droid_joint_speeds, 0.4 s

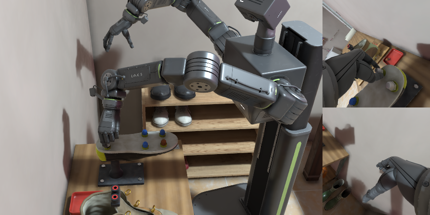R joints 146 69 -123 111 91 -73 41, 492 -317 308, 0 0 -100, 100 0 0, 81, tips 13 -10 103, 18 89 104, 3 90 105, -11 90 102, -24 88 86. L joints 121 -4 -140 66 108 -80 117, 616 80 180, 0 1 -100, -44 -90 -1, 5, tips 14 -26 105, 14 -50 106, 6 -38 53, -9 -36 47, -18 -35 43. Torso joints 651. Base. Camera 692 971 963, -22 -77 -59, -96 28 0

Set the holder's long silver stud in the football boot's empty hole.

[0.00, 0.00, 0.00, -0.01, 0.01, 0.00, 0.00, 0.00, 0.000, 0.000, 0.000, 0.000, 0.000, 0.000, 0.000, 0.000, 0.000, 0.000, 0.000, 0.000, 0.000, 0.000, 0.000, 0.00, 0.74, 0.45, 0.79, -0.94, 0.70, -1.00, 1.00, 0.000, 0.000, 0.000, 0.000, 0.000, 0.000, 0.000, 0.000, 0.000, 0.000, 0.000, 0.000, 0.000, 0.000, 0.000, -0.003, 0.000, 0.000, 0.000]
